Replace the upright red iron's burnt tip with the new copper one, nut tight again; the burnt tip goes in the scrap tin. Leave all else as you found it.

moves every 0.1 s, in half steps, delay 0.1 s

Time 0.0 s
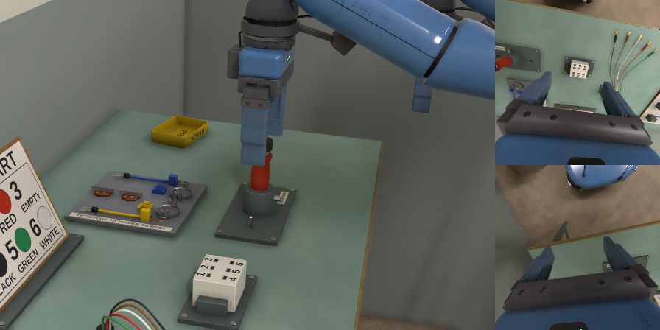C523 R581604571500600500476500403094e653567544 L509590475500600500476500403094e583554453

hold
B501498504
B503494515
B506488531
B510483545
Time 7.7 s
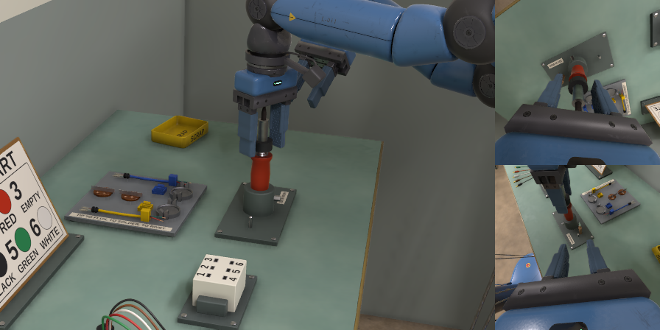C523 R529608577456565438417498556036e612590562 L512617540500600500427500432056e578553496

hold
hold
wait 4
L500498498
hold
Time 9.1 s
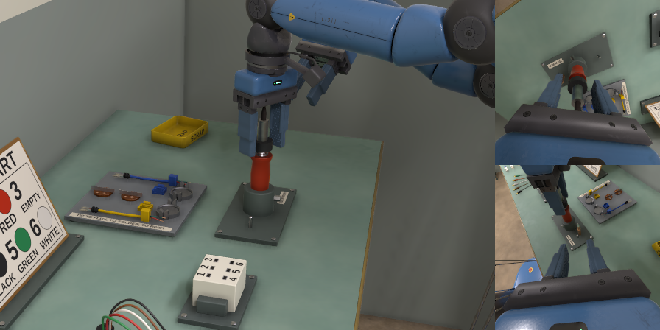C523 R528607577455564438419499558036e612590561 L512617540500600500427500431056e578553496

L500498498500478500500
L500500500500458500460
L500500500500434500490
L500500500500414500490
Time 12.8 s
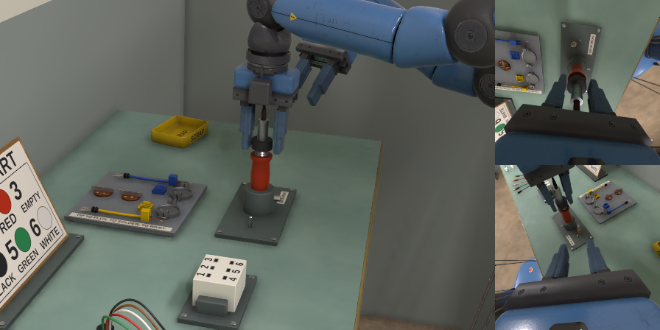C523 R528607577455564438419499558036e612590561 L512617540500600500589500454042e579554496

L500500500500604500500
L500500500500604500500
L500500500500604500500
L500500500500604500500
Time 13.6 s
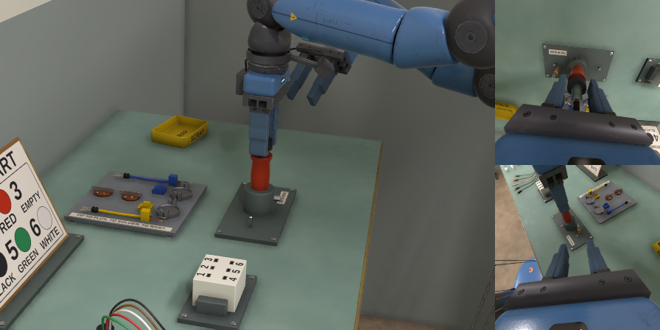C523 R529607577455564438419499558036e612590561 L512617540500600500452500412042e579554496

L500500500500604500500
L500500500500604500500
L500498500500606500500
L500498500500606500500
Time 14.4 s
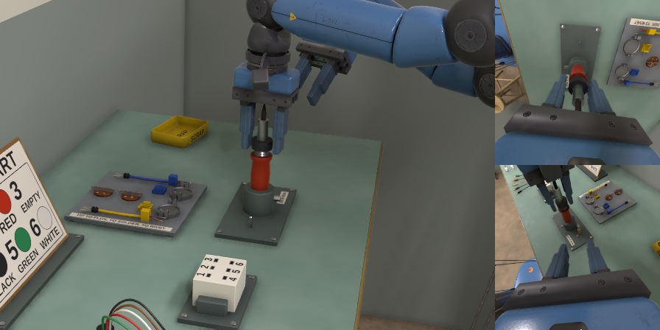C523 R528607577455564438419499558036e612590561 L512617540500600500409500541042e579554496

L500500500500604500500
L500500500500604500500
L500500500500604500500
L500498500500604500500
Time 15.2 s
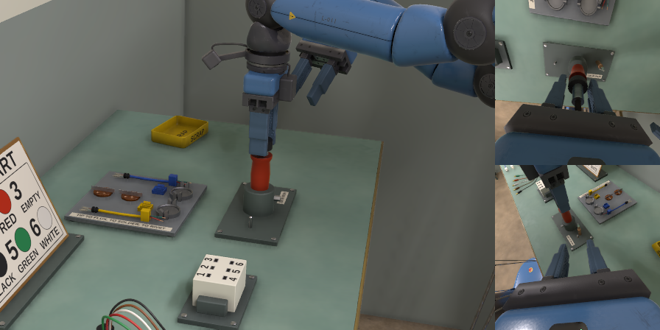C523 R529607577455564438419499558036e612590561 L512617540500600500531500595042e578553496

hold
L502500499500496500460
L502500499500492500460
L500500500500476500460
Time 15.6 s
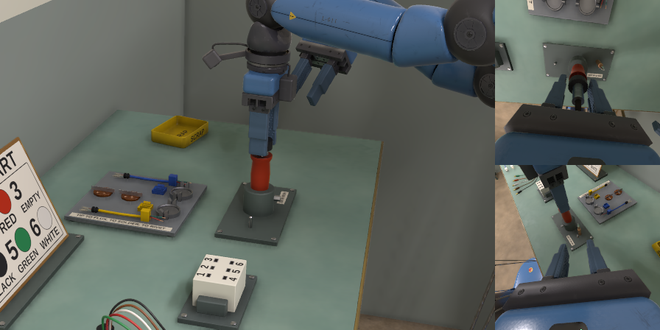C523 R528607577455564438419499558036e612590561 L512617540500600500529500596042e578553496

L500500500500458500461
L498500500500430500500
L499500498500408500500
L499500498500398500500
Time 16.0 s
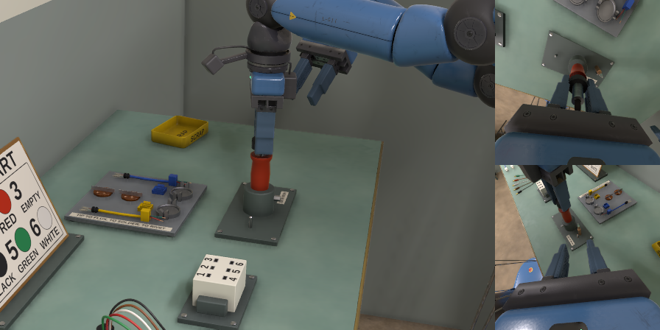C523 R529607577455564438419499558036e612590561 L512617540500600500488500599032e578553496

L499500498500394500500
L499500498500394500500
L499500496500396500500
L499500496500396500500
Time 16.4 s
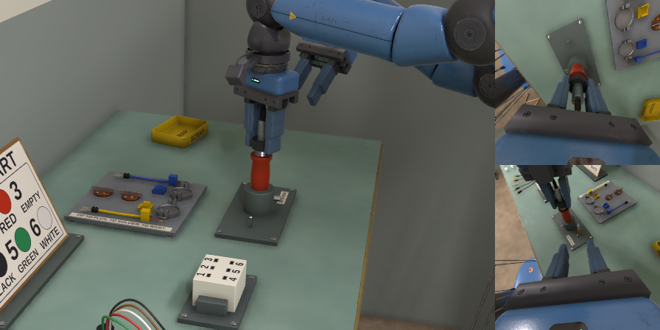C523 R529607577455564438419500558036e612590561 L512616541500600500415500553032e578553496

L501500496498394500500
L501500494498394500500
L501500494500396500500
L501500494498396500500
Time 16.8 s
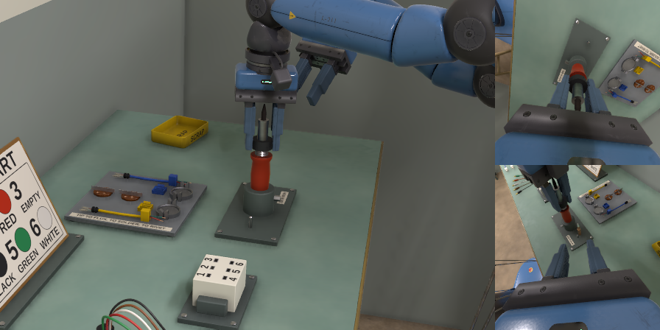C523 R528607577455564438419500558036e612590561 L512616541500600501403500477032e579553496

L503500495498394500500
L503500495500394500500
L503500495500396500500
L505500495500396498500
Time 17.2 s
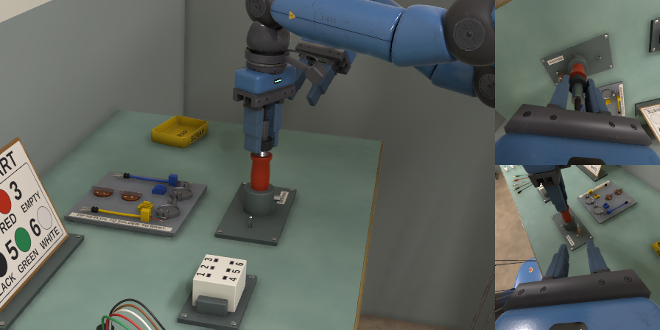C523 R528607577455564438419500558036e612590561 L511616540499600500449500414032e579553496

L505500495499396498500
L505500497500394498500
L505500497500394498500
L507500498500396498500
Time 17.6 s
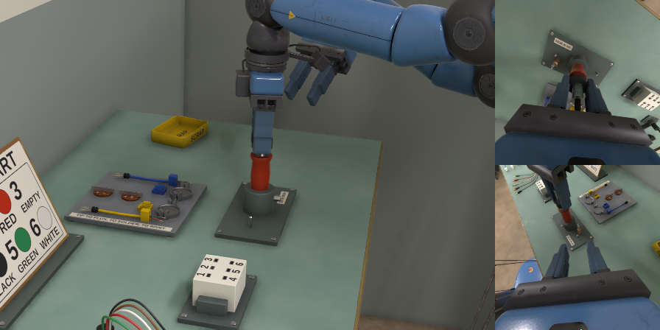C523 R528607577455564438419500558036e612590561 L511616540499600500526500403032e578553496

L507500498500396498500
L506500500500396500500
L504500499500396500500
L504500499500394500500
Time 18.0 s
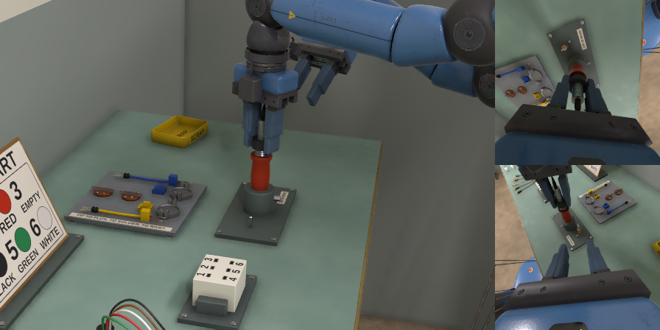C523 R528607577455564438419500558036e612590561 L511616540500600500587500450032e578553496

L504500501500394500500
L504500501502396500500
L502500500502396500500
L502500500500396500500
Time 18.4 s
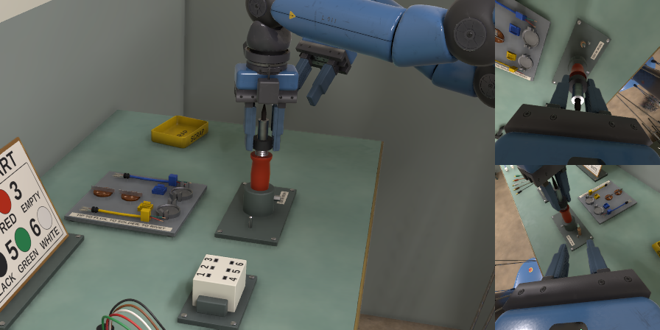C523 R528607577455564438419499558036e612590561 L512616540500600500596500528032e578553496

L502500500500402500500
L502500500500440500500
L500500500500480500500
hold
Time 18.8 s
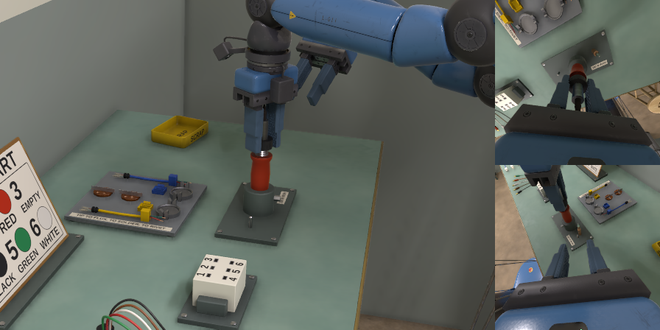C523 R529607577455564438419499558036e612590561 L512616540500600500574500568032e578553496

hold
L500500500500502500510
L500500500500508500500
L500500500500524500500
L500500500500542502500
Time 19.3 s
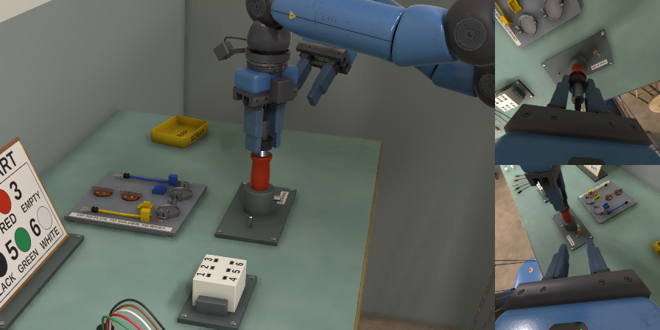C523 R529607577455564438419499558036e612590561 L512616540500600500579500561039e578553496

L500500500500568500500
L500500500500592500500
L500498500500602500500
L502500500500604500500
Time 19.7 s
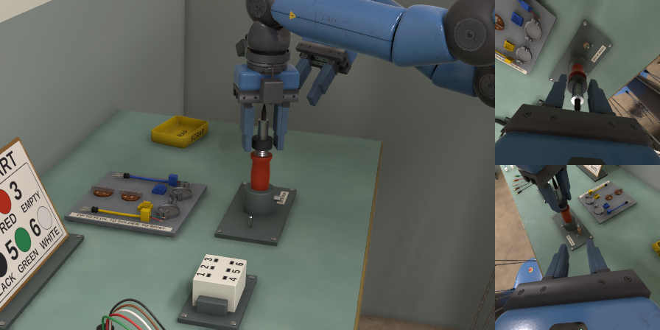C523 R528607577455564438419499558036e612590561 L512616540500600500600500502042e579553496

L500500500500604500500
L500500500500604500500
L500498500500606500500
L500498500500604500500
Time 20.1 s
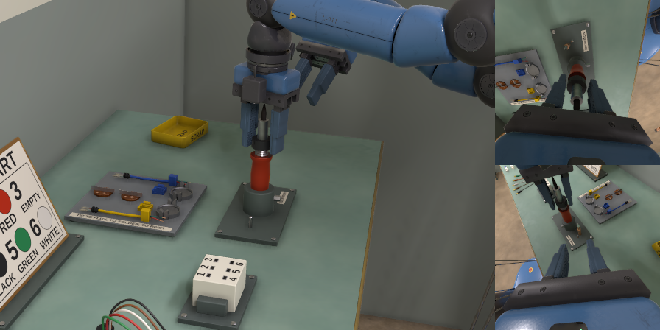C523 R528607577455564438419499558036e612590561 L512616540500600500578500438042e579553496

L500500500500604500500
L500500500500604500500
L500500500500604500500
L500500500500604500500
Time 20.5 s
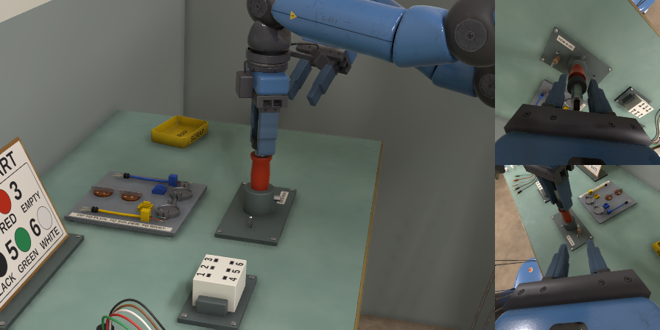C523 R528607577455564438419499558036e612590561 L512616540500600500510500401042e579554496

L502500499500604500500
L502498499500604500500
L500498500500604500500
L500498500500604500500
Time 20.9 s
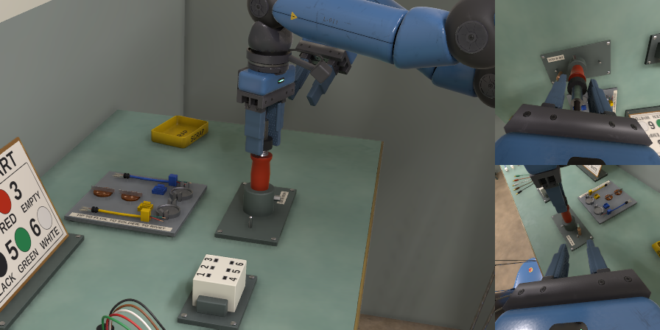C523 R529607577455564438419499558036e612590561 L512616540500600500429500429042e579554496

L500500500500604500500
L500500500500604500500
L500498500500604500500
L500500500500604500500
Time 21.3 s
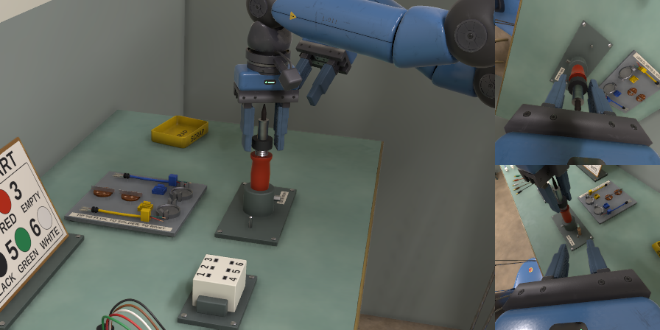C523 R528607577455564438419499558036e612590561 L512616540500600500400500491042e579554496

L500500500500604500500
L500500500500604500500
L500500500500604500500
L500498500500604502500
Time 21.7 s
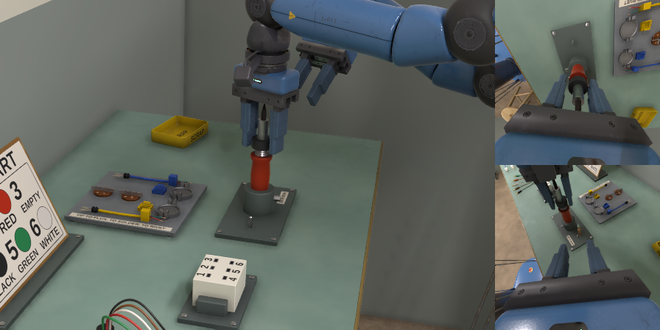C523 R528607577455564438419499558036e612590561 L512616540501600500430500572042e578553496

L500498500500604502500
L502500500500604500500
L502500500500604500500
L500500498500598500500
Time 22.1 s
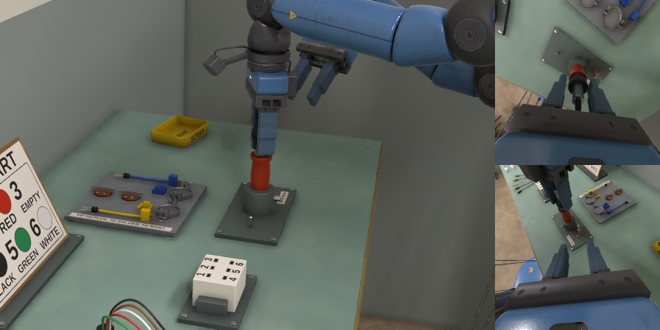C523 R529607577455564438419499558036e612590561 L512616540500600500502500600042e579553496

L500500498500560500500
L500500500500520500500
L500500500500504500500
L500498500
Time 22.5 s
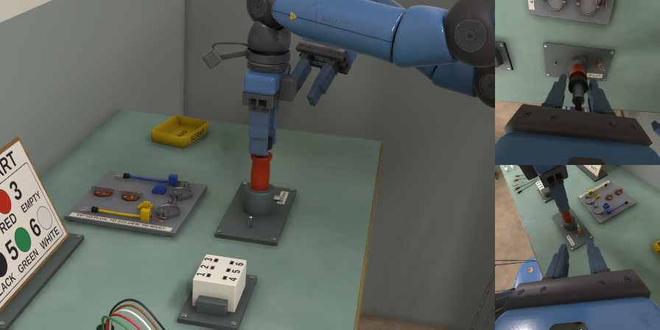C523 R528607577455564438419499558036e612590561 L512616540500600500529500596042e579554496

hold
L500500500500498500460
L500500500500496500460
L500498500500492500460
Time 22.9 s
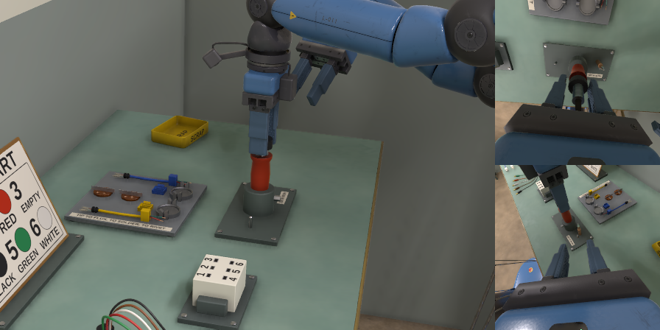C523 R529607577455564438419499558036e612590561 L512616540500600500528500596042e579553496

L500498500500478500500
L500500498500458500468
L500500498500430500500
L500498498500406500500
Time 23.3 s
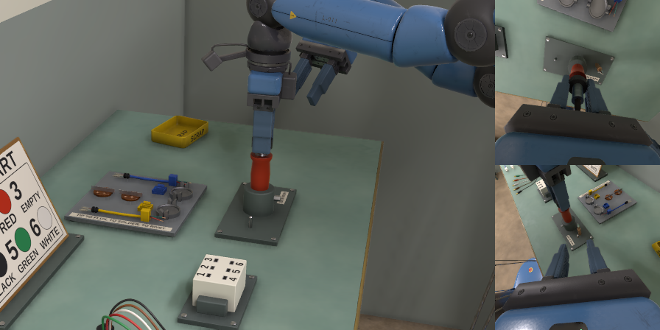C523 R529607577455564438419499558036e612590561 L512616540500600500505500600032e579553496

L500498498500396500500
L500498498500396500500
L500500498500396500500
L501500496500396500500
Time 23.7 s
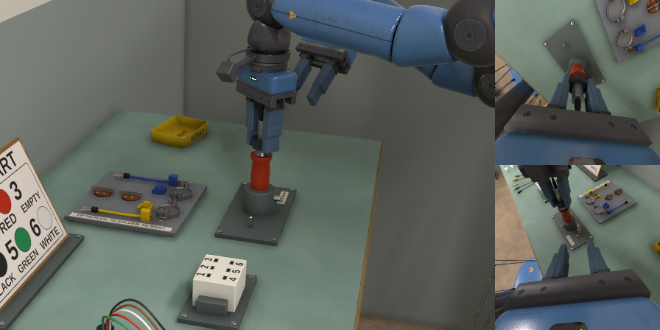C523 R528607577455564438419500558036e612590561 L512616540500600500427500568032e579553496

L501498496500394500500
L501498496500394500500
L501498496500396500500
L501498496500396500500
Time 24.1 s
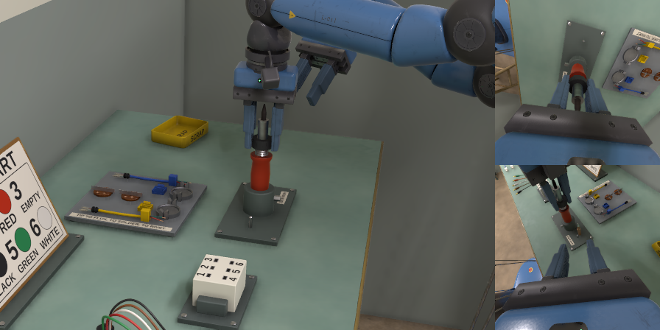C523 R528607577455564438419500558036e612590561 L512616540500600500400500496032e578553496

L503498497500394500500
L503498497500394500500
L503500497500396500500
L503500497500396500500
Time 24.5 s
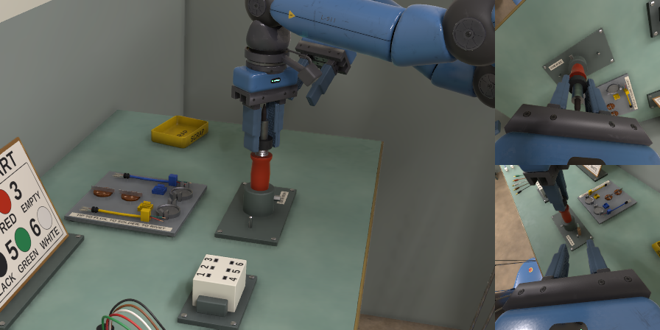C523 R528607577455564438419500558036e612590561 L511616540500600500426500433032e578553496

L503498497498394500500
L503498497498394500500
L505498497498396500500
L505498497498396500500
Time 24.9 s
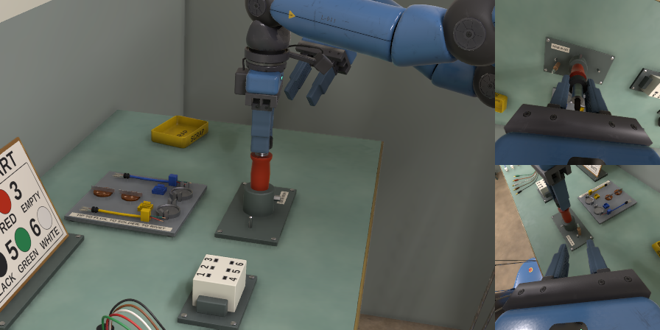C523 R528607577455564438419500558036e612590561 L511616540500600501506501400032e578553496

L505498497498396500500
L505498497498394500500
L504498499498394500500
L504498499500396500500
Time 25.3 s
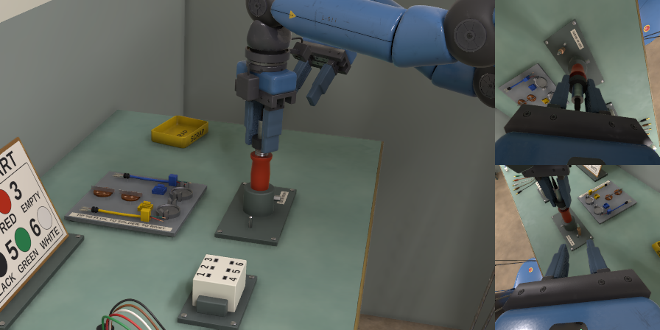C523 R528607577455564438419500558036e612590561 L511616540499600500576501435032e579554496

L504498499500396498500
L504498499499396498500
L502498499500396500500
L502498500500396498500
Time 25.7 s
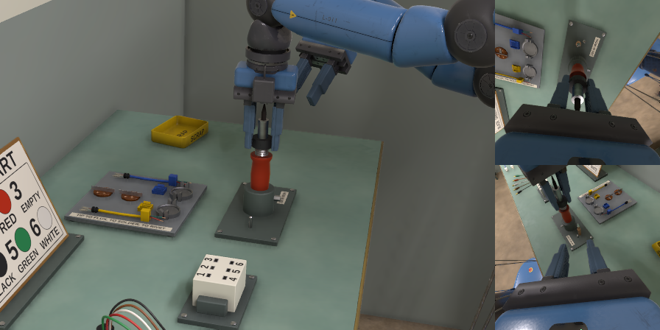C523 R528607577455564438419499558036e612590561 L512616540499600500600501508032e579554496

L502498500500394498500
L502500500500402500500
L502500500500440500500
L502500500500480498500
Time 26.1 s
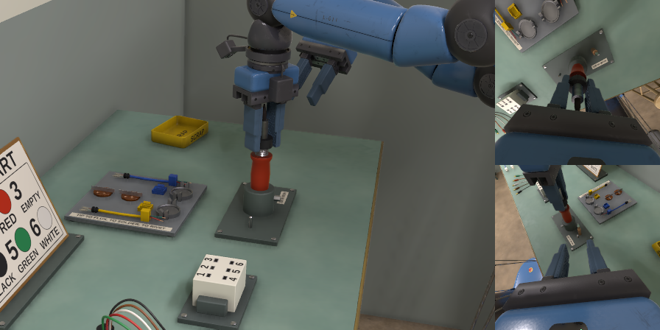C523 R529607577455564438419499558036e612590561 L512616540500600500576500565032e579554496

hold
hold
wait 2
L500500498500502500510
L500500498500508500500
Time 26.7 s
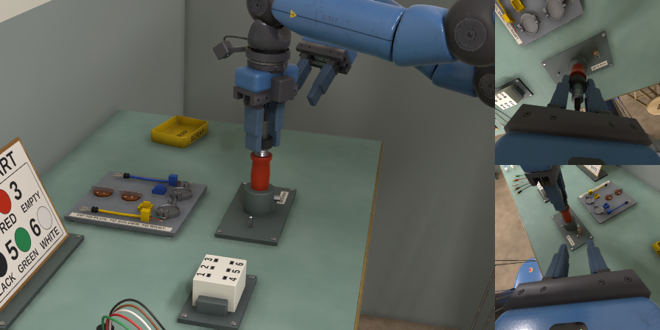C523 R528607577455564438419499558036e612590561 L512616540500600500573500568032e579553496

L500500500500524498500
L500500500500542498500
L500498500500570500500
L500498500500592500500
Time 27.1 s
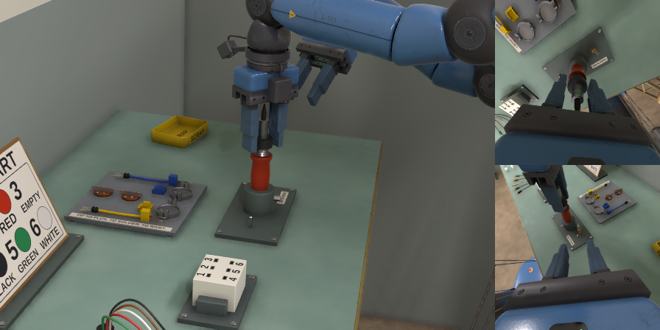C523 R529607577455564438419499558036e612590561 L512616540500600500588500548042e578553496

L502498500500602500500
L500498500500604500500
L500500500500604500500
L500500500500604500500
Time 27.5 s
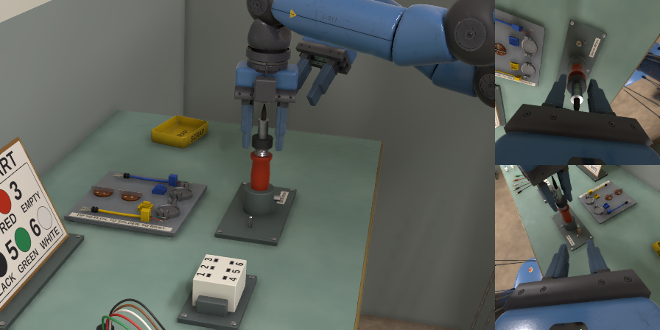C523 R529607577455564438419499558036e612590561 L512616540500600500596500473042e579553496

L500500498500604500500
L500500498500606500500
L500500500500606498500
L500498500500604498500
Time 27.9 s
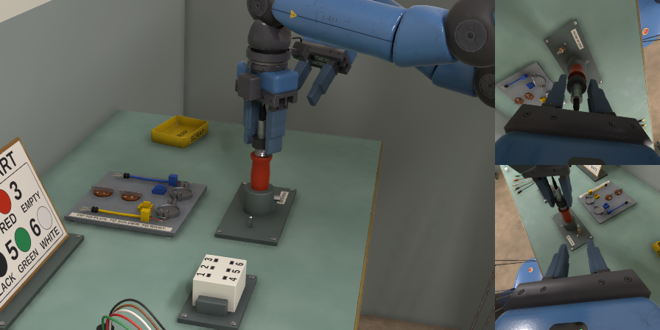C523 R528607577455564438419499558036e612590561 L512616540500600500556500417042e579554496

L500498500500604500500
L502500500500604500500
L502500500500604500500
L500500500500604500500
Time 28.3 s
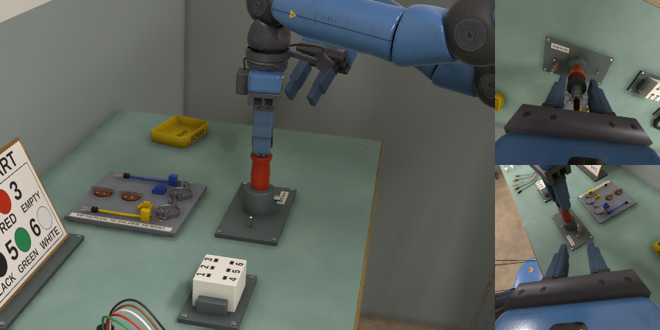C523 R528607577455564438419499558036e612590561 L512616540500600500471500404042e579553496

L500500500500604500500
L500498500500604500500
L500498500500604500500
L500500500500604500500
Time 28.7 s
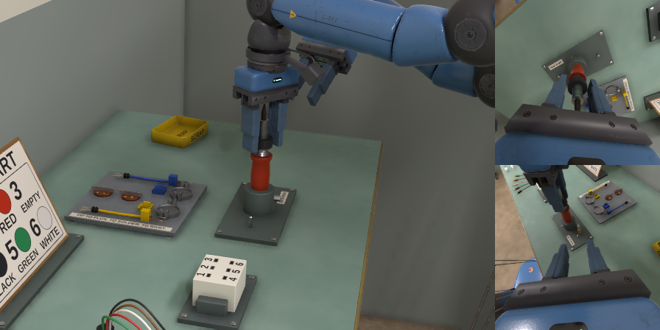C523 R528607577455564438419499558036e612590561 L512616540500600500411500454042e579553496

L500500500500604500500
L500500500500604500500
L500498500500604500500
L500498498500606500500
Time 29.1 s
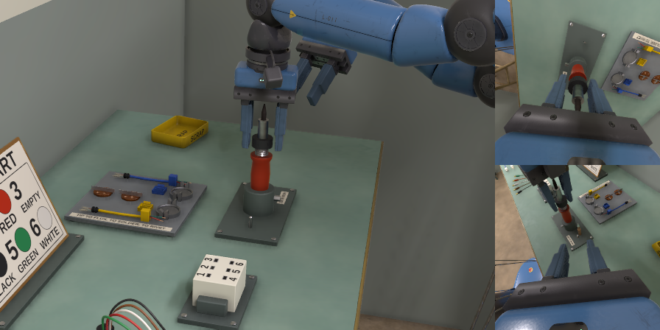C523 R529607577455564438419499558036e612590561 L512616540500600500405500530042e579553496

L500500498500606500500
L502500500500604500500
L502500500500604500500
L500500500500604500500
